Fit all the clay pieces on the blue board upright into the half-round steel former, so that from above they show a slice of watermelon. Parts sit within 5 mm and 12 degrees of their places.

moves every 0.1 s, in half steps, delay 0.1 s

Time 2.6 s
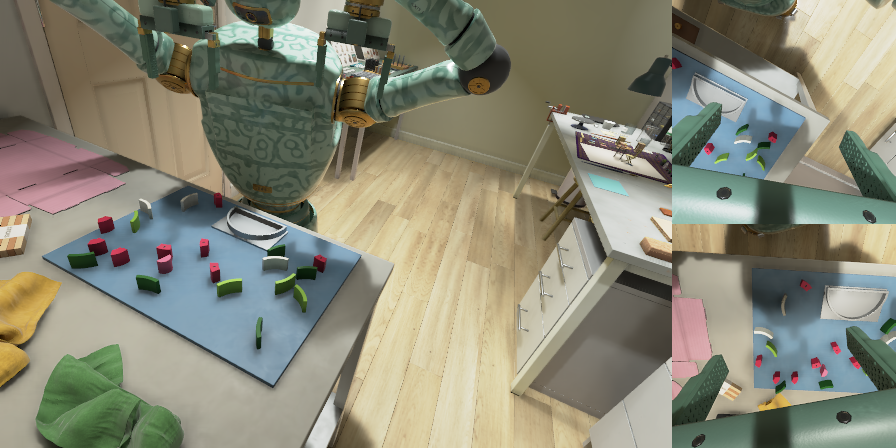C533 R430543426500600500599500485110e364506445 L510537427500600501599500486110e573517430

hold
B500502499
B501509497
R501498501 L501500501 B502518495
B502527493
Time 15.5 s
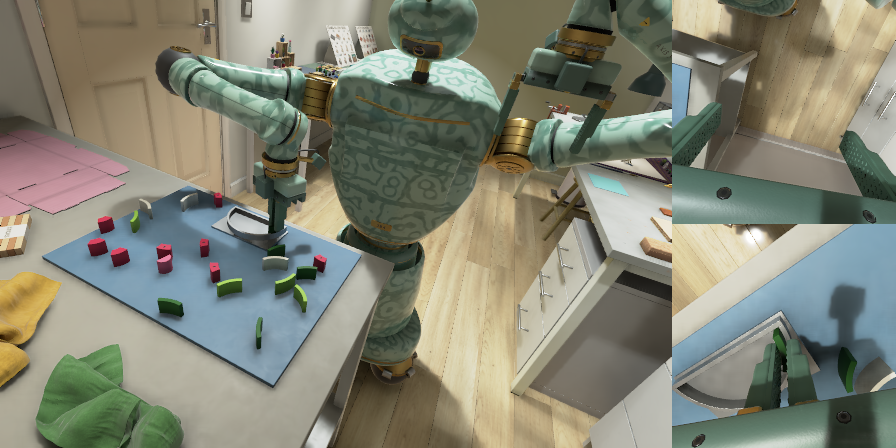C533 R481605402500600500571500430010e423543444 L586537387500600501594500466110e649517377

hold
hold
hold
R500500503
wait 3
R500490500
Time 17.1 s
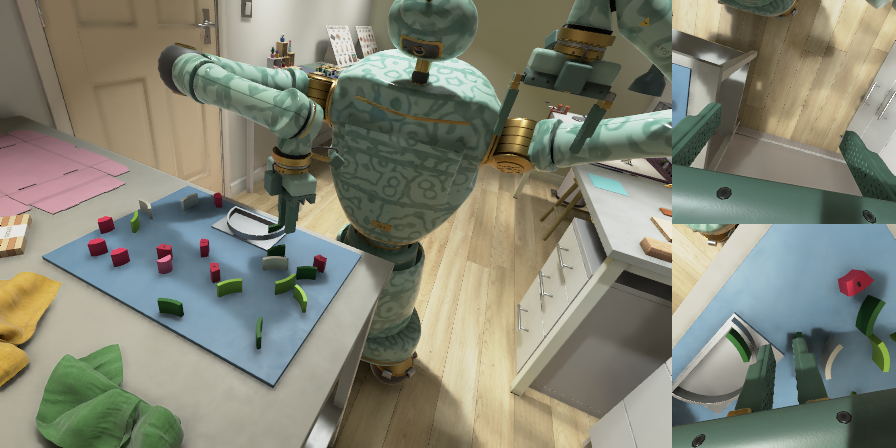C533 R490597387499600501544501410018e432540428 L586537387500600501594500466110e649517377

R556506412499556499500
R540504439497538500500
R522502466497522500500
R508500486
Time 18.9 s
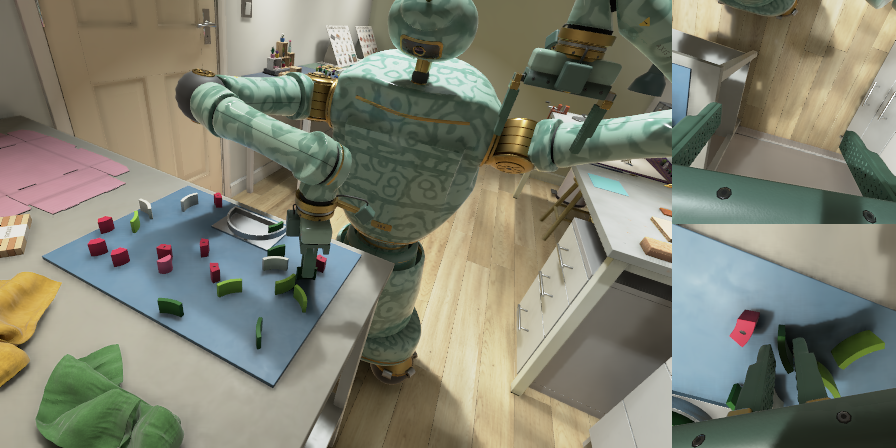C533 R499606372499600500514500401018e443546416 L586537387500600501594500466110e649517377

hold
hold
hold
hold
R501498501500502500497
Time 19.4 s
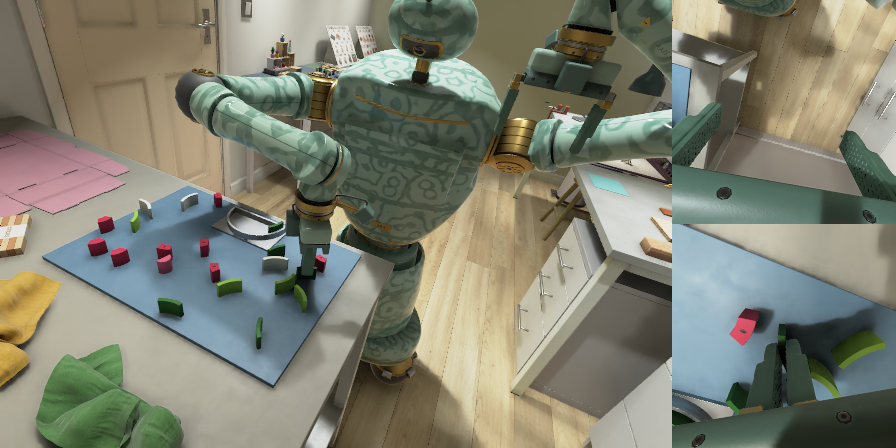C533 R499606372499600500515501401006e443546416 L586537387500600501594500466110e649517377

hold
hold
hold
R500488500
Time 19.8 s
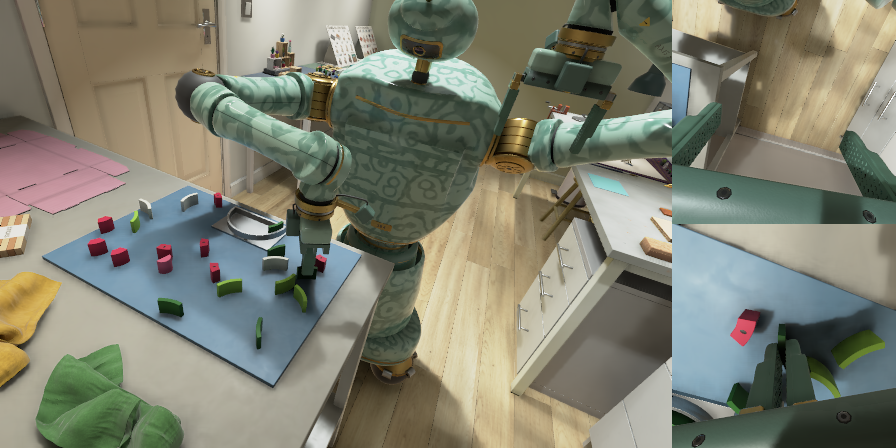C533 R499606372499600501514501401006e443546416 L586537387500600501594500466110e649517377

R500474500
R497460503500504500500
R496452507500512500500
R490456510500534500500
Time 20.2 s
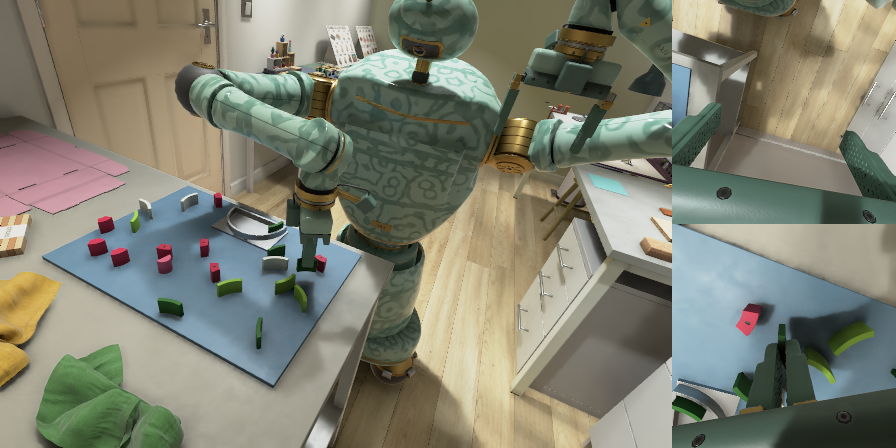C533 R499600373500600500512500401006e443543416 L586537387500600501594500466110e649517377

R485470516500554500500
R480484520500568500500
R478494523500574500500
R478498523500574500500
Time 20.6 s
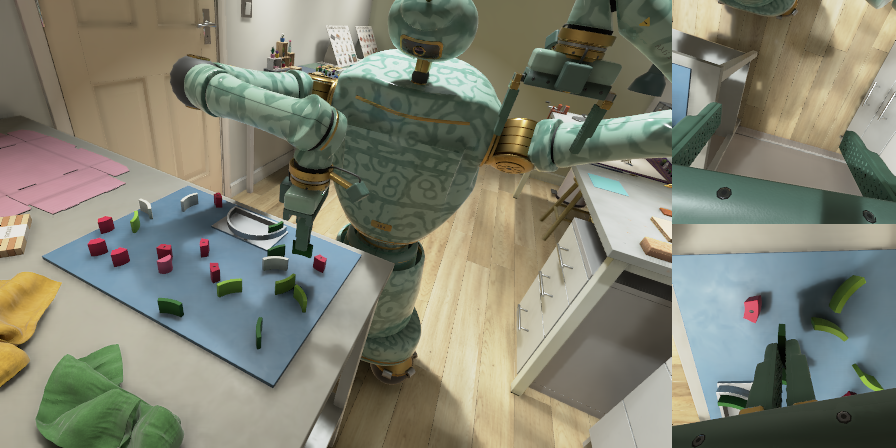C533 R495594376500600500470500405006e440541420 L586537387500600501594500466110e649517377

R478498523500574500500
R478500523500576500500
R478500523500576500500
R478500523500576500500
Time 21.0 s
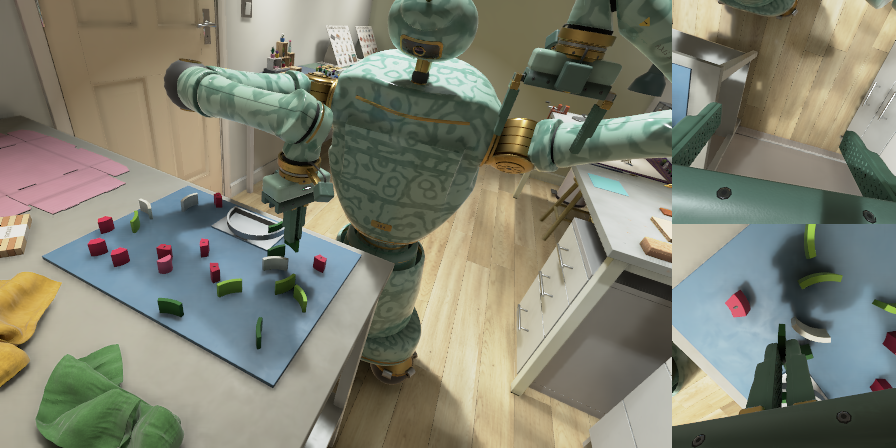C533 R490594381500600500424500436006e435544425 L586537387500600501594500466110e649517377

R478500523500576500500
R478498523500576500500
R478498523500576500500
R478500523501576501500
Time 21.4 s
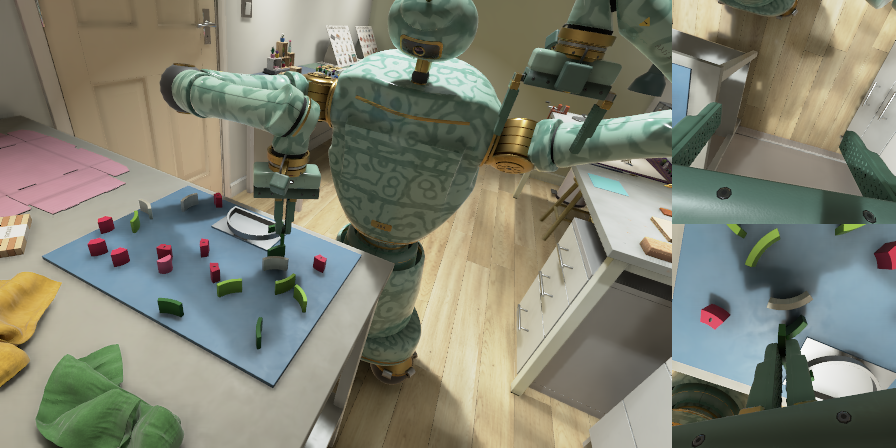C533 R485594386500600500401500487006e430547430 L586537387500600501594500466110e649517377

R476500521500576500500
R479500521501576499500
R478498523501576499500
R478498523500576500500
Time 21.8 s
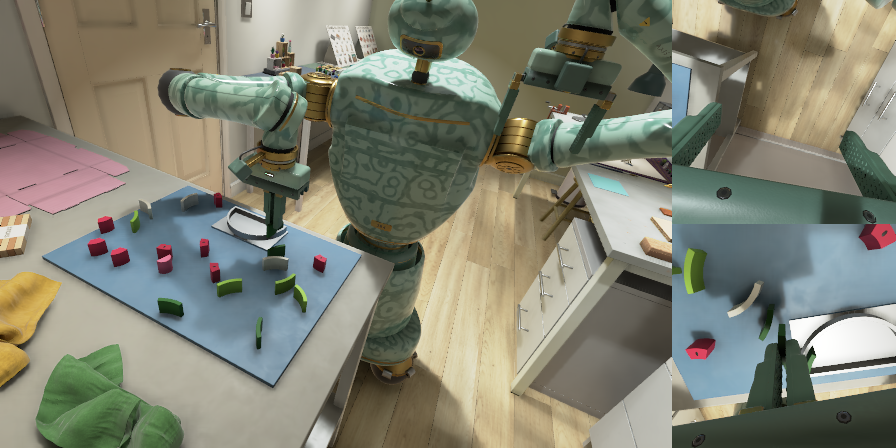C533 R480594390500600500410500543006e427551435 L586537387500600501594500466110e649517377

R478500523500576500500e488522524
R479502521501574501500e489524523
R479502521501574501500
R479502521500572500500
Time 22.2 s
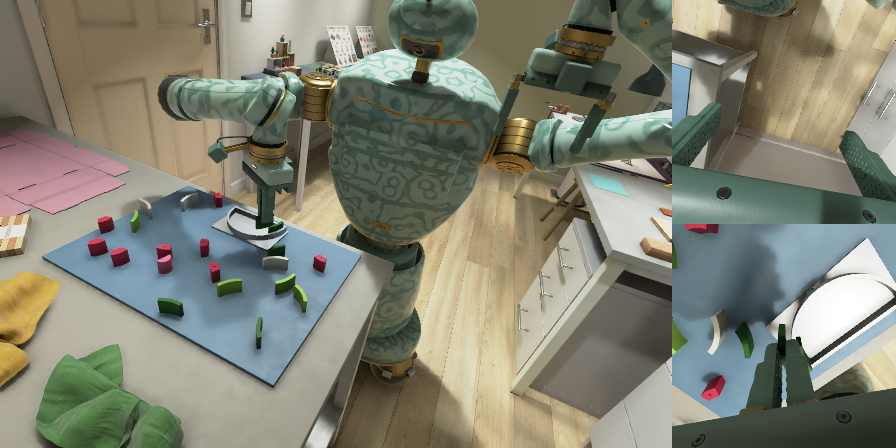C533 R476594395500600500447500585006e424555441 L586537387500600501594500466110e649517377

R480504520500566500500
R486504514500546500500
R493502507500526500500
R497498503
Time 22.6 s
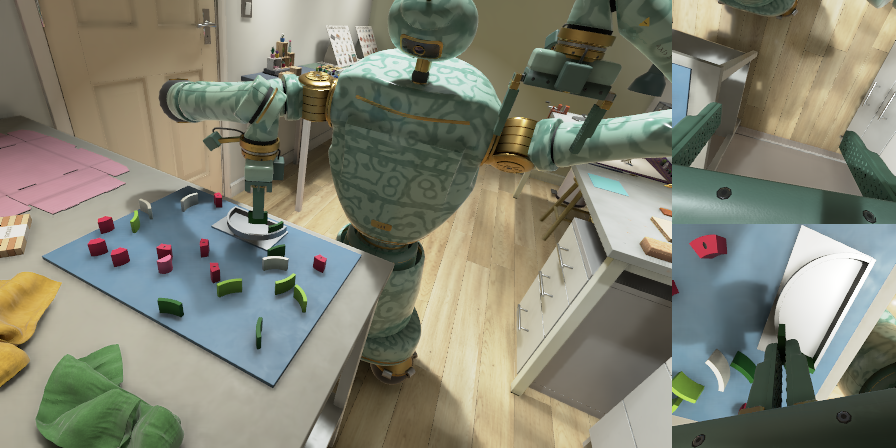C533 R472595398500600500486500599006e422558446 L586537387500600501594500466110e649517377

hold
hold
hold
R501504501
R501510501
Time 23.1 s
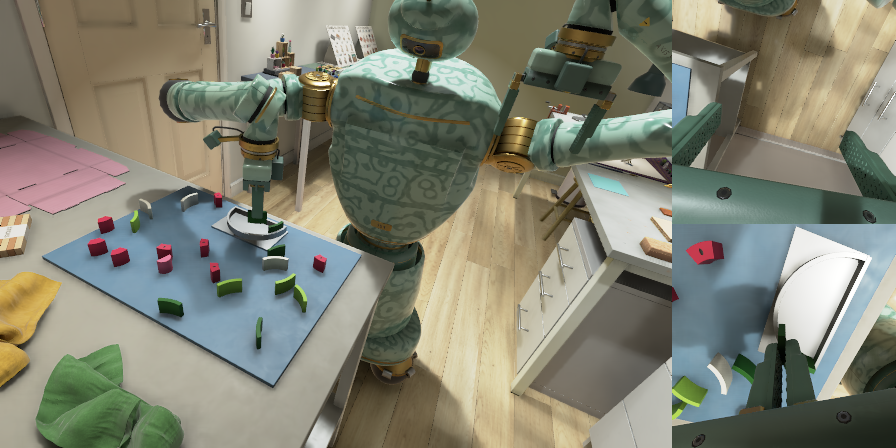C533 R472595398500600500488500599006e421558446 L586537387500600501594500466110e649517377

R500516500
R500518500
R501520501500498500500
R503522500500496500500
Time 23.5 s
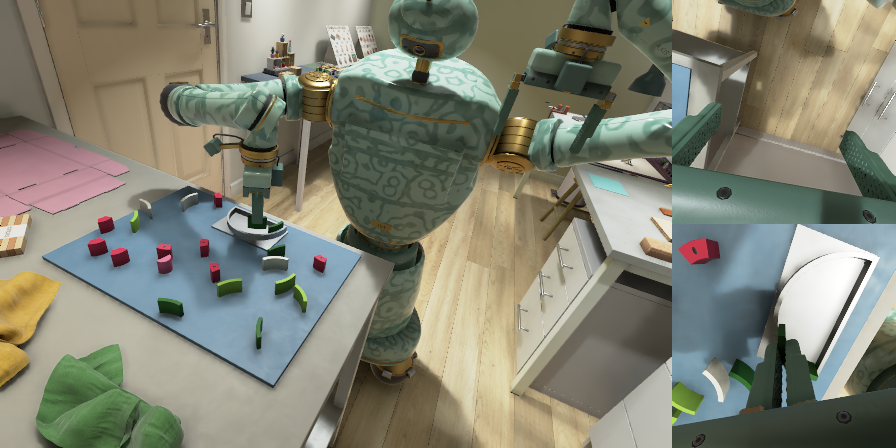C533 R472599398500600500488500599006e422560447 L586537387500600501594500466110e649517377

R504522499500492500500
R506518497500490500500
R506512500
R503508500500498500500
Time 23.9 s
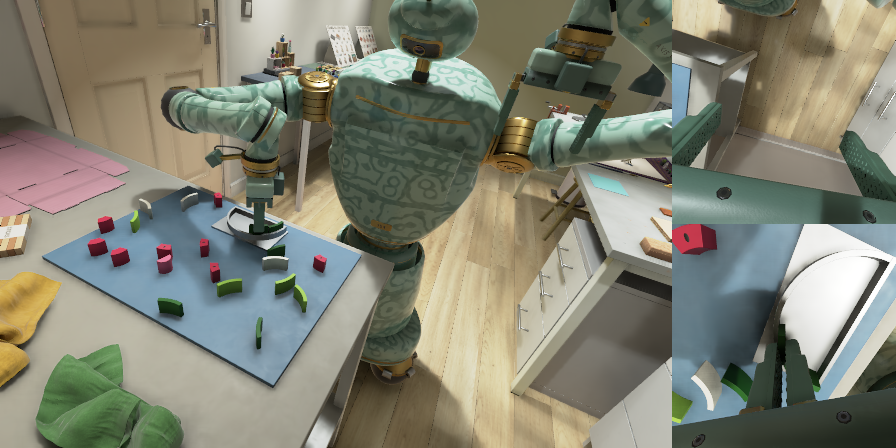C533 R473604398500600501482499598006e422562447 L586537387500600501594500466110e649517377

R500504500500498500500
R500502500500498500504
hold
hold
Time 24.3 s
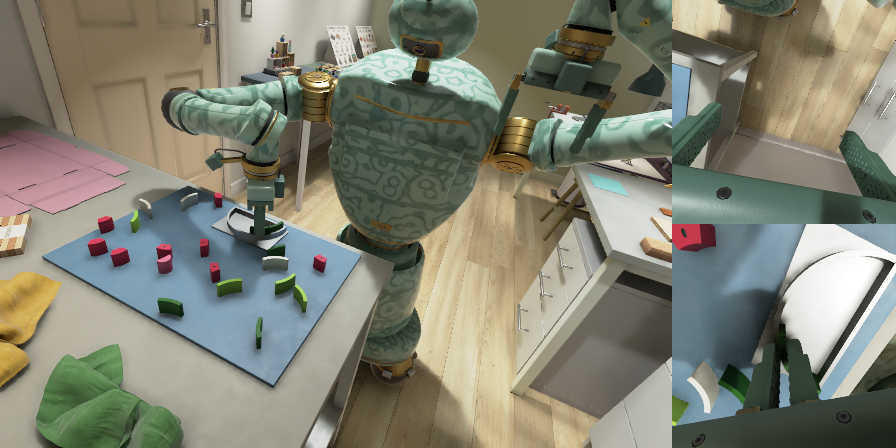C533 R473605398500600501481499598010e422563446 L586537387500600501594500466110e649517377

hold
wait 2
R500488503
R500474503500502500508
R500462500
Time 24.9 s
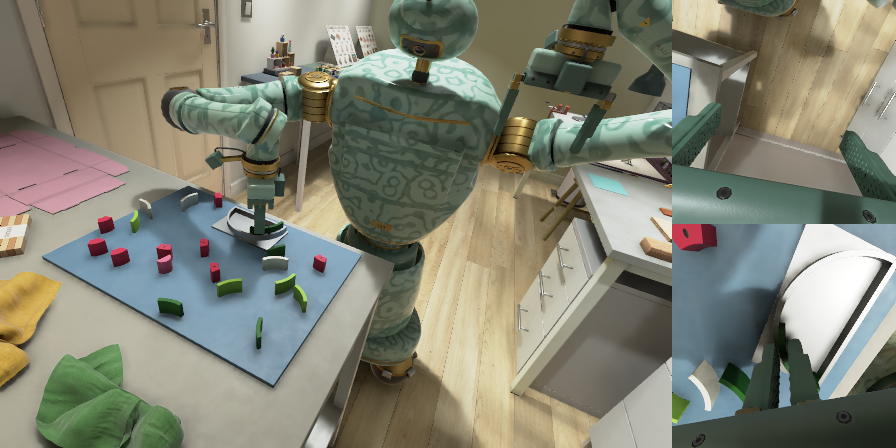C533 R473603398500600501481499598010e422563446 L586537387500600501594500466110e649517377

R501458493500504500500
R505468474500520500500
R509482453500538500500
R512494428500556500500
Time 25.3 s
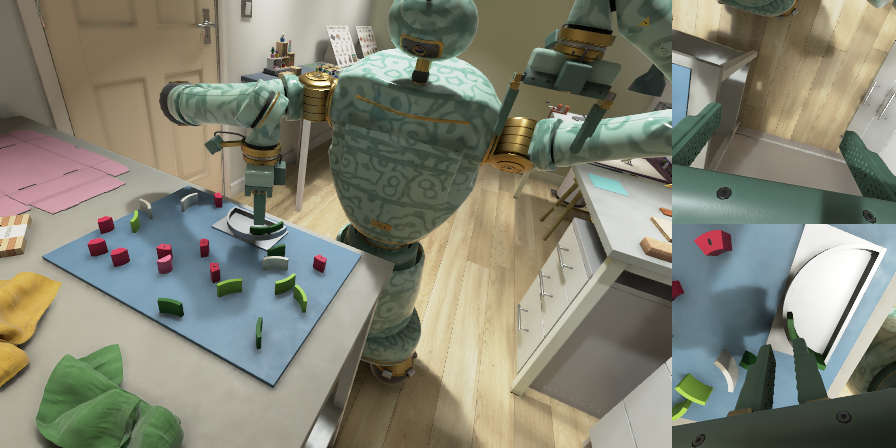C533 R474596394500600500492500600018e423559443 L586537387500600501594500466110e649517377

R516498409500568500500
R519498401500574500500e545496429
R517498402499576501500e547490432
R517500402499578501500e552486436
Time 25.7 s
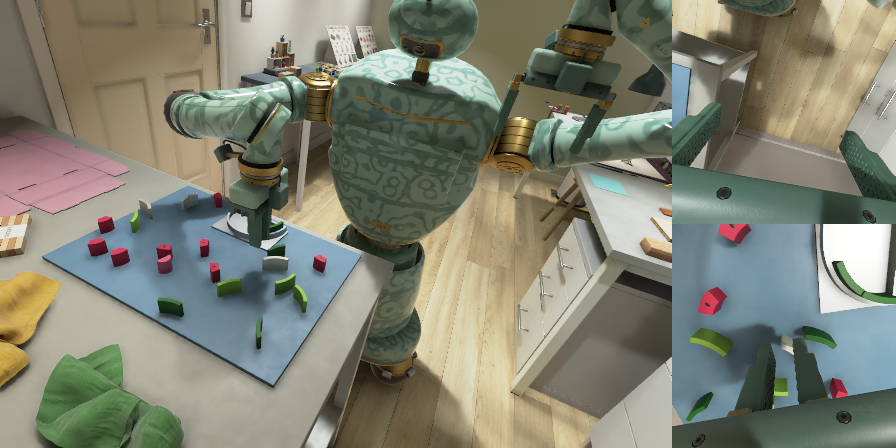C533 R477595375500600501542499591018e431559429 L586537387500600501594500466110e649517377

R519502401497576500500e557492436
R519502401497576500500e563490439
R517506402499576501500e570492440
R516506404499572501500e577496447
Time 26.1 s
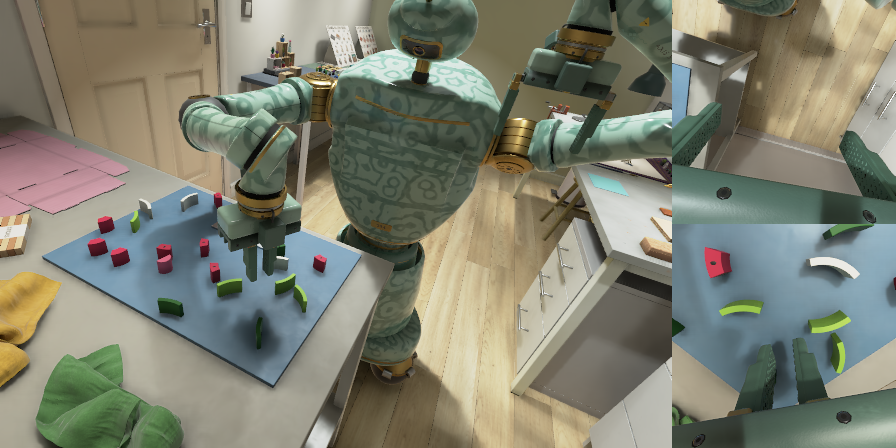C533 R481596353500600501584499554018e444556415 L586537387500600501594500466110e649517377

R515508414497566500500
R511506440496546501500
R507504467496526501500
R501502484
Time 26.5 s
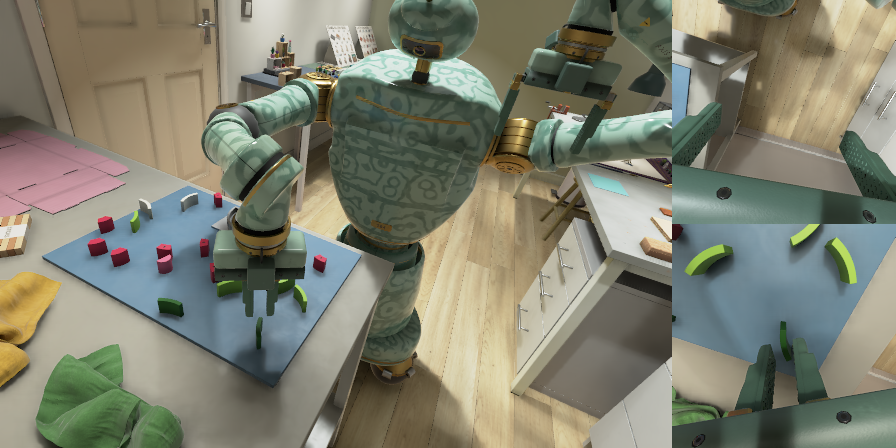C533 R484597337500600501599500515018e459555405 L587537387500600501594500466110e649517377

hold
R499498501500500500500
R500498503
hold
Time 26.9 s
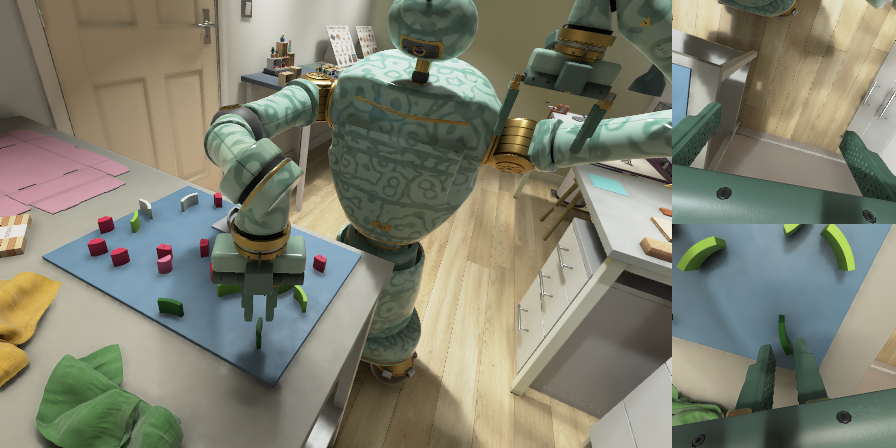C533 R483598336500600500599500512018e461555404 L586537387500600501594500466110e649517377

R500502500
R500512500
R500522500
R499528501
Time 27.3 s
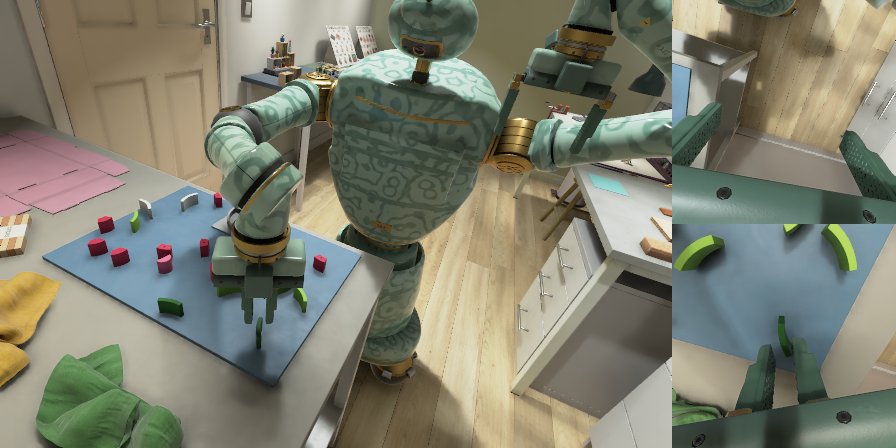C533 R484600336500600500599500512018e461556404 L586537387500600501594500466110e649517377

R499528501
R501520501
R501512501
R500504500
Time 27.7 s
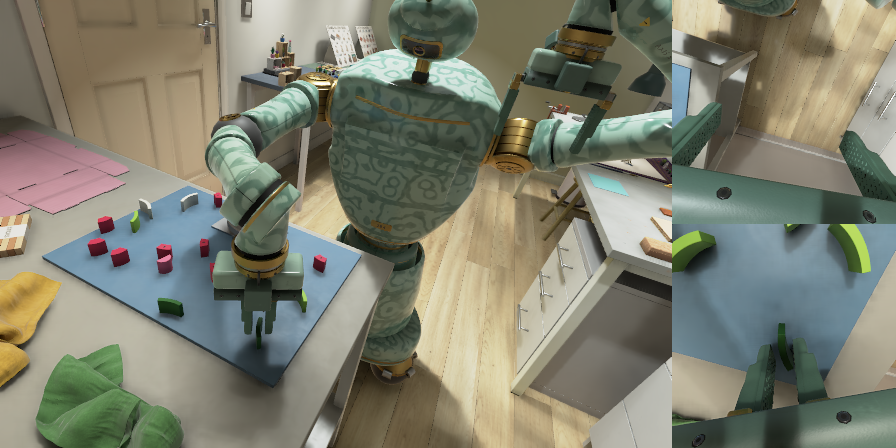C533 R484605336500600500599500512018e461560404 L586537387500600501594500466110e649517377

hold
hold
R501498501500500500489
hold
hold
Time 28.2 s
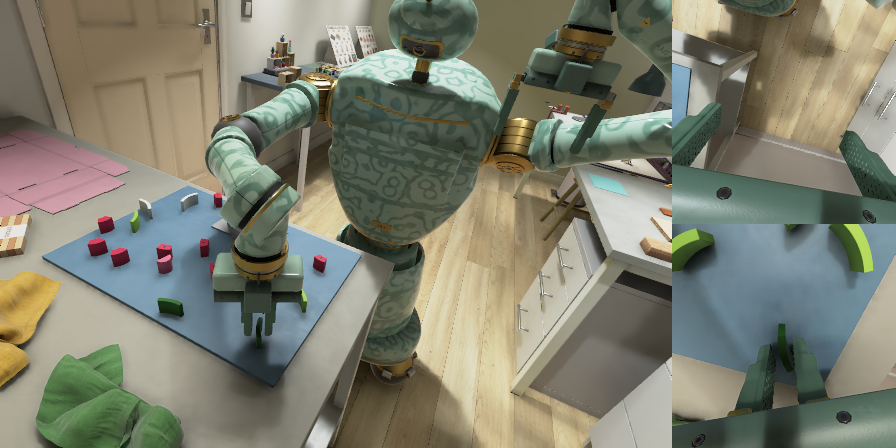C533 R483605336500600500599500512016e461560404 L586537387500600501594500466110e649517377

hold
hold
R499498501500500500497
hold
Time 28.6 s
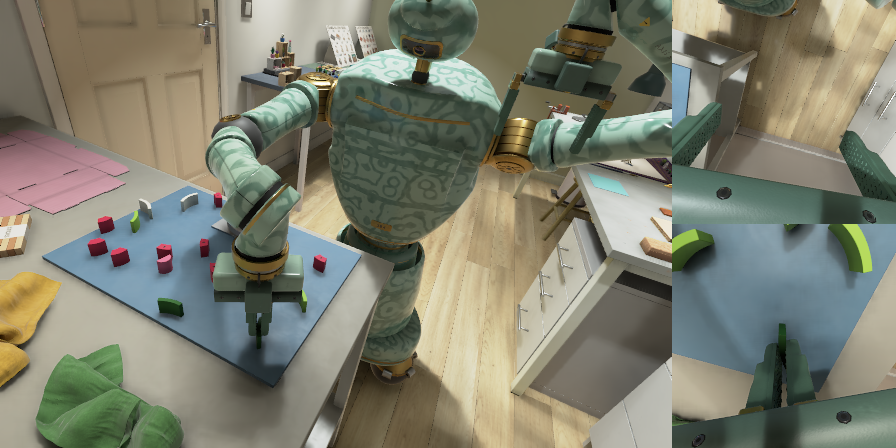C533 R483605336500600500599500512006e461560404 L586537387500600501594500466110e649517377

hold
R501500501499500501508
hold
R501498501500500500500
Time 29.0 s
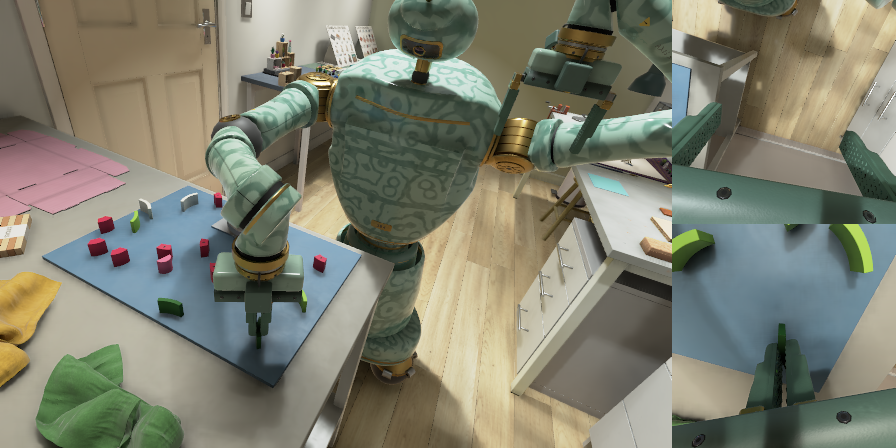C533 R483605336500600500599500512006e461560404 L586537387500600501594500466110e649517377

hold
R499488501
R497474506500498500500
R492458526500490500500
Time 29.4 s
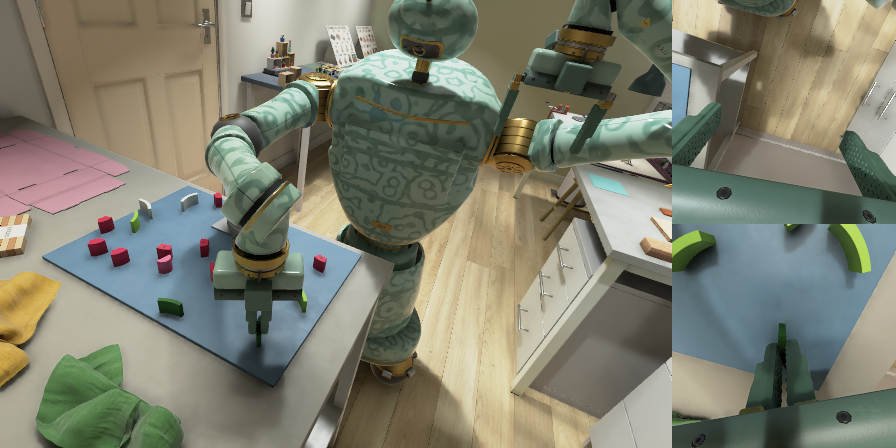C533 R483604336500600500599500513006e461560404 L586537387500600501594500466110e649517377

R486450548500482500500
R477456572500470500500
R471468595501460499500
R467484608503456500500
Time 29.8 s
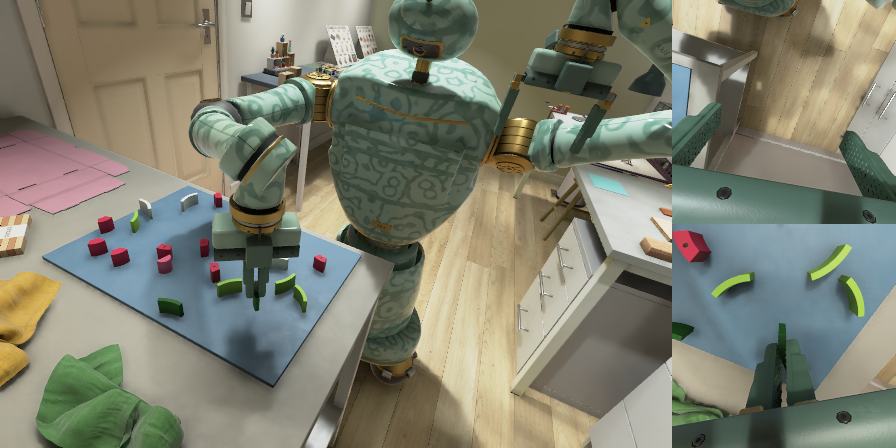C533 R480595348500600499596501529006e451556410 L586537387500600501594500466110e649517377

R466494609503456500500
R467500608503454500500
R467502608503454500500
R466502609503454500500
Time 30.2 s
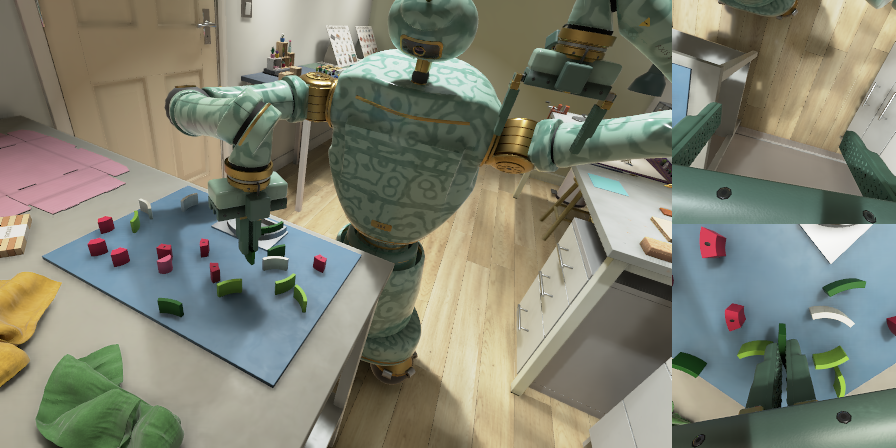C533 R471594374500600499578501563006e430556430 L586537387500600501594500466110e649517377

R467504608503456500500
R469504604503458500500
R473504594503460500500
R479504567503472500500
